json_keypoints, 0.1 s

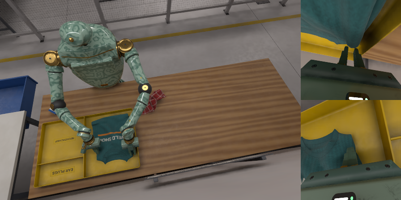R 672 -90 25, 51 10 -86, 1 -99 -11, 0. L 727 160 46, 59 -1 -81, 0 100 -2, 18. Base. Camera 852 290 1137, -42 5 -91, 18 98 -3
{"right": {"points": [611.1, -101.8, 128.2, 671.7, -80.2, 26.5, 671.8, -100.0, 24.3]}, "left": {"points": [656.5, 161.3, 142.9, 726.9, 178.6, 45.4, 727.0, 141.0, 46.0]}, "base": [0.0, 0.0, 0.000]}

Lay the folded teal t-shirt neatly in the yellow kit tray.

{"right": {"points": [611.5, -102.0, 126.6, 671.9, -79.3, 24.8, 672.0, -101.8, 22.3]}, "left": {"points": [655.2, 160.4, 148.1, 725.6, 177.7, 50.6, 725.7, 140.2, 51.3]}, "base": [0.1, 0.1, 0.000]}
